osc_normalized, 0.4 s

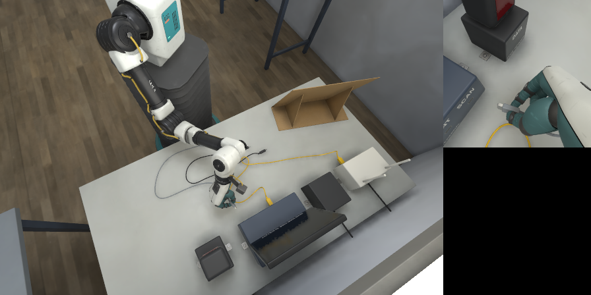R 546 -405 878, 50 11 -86, -35 -88 -31, 0, tips 16 38 124, 16 57 125, 7 45 62, -10 43 56, -22 42 51. Base. Camera 560 -522 1682, -18 34 -92, 88 48 1

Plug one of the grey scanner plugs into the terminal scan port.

[0.011, 0.009, 0.047, 0.395, -0.215, -0.063, 1.00, 0.003, 0.001, 0.002, 0.002, 0.001, 0.000, 0.000, 0.000, 0.000, 0.000, 0.000, 0.000, 0.000, 0.000, 0.000, 0.000, 0.000, 0.000]
